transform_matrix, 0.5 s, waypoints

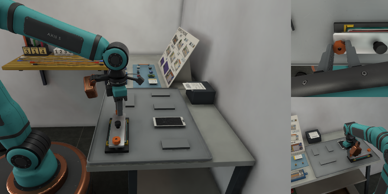R 459 -78 61, 0 0 -100, 6 -100 0, 25. Camera 404 -705 473, 22 85 -49, 97 -23 3
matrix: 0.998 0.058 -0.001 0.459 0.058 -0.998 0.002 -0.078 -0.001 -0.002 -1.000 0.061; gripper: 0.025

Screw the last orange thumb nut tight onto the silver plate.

matrix: 0.776 0.630 -0.004 0.458 0.630 -0.776 0.002 -0.078 -0.002 -0.004 -1.000 0.060; gripper: 0.040
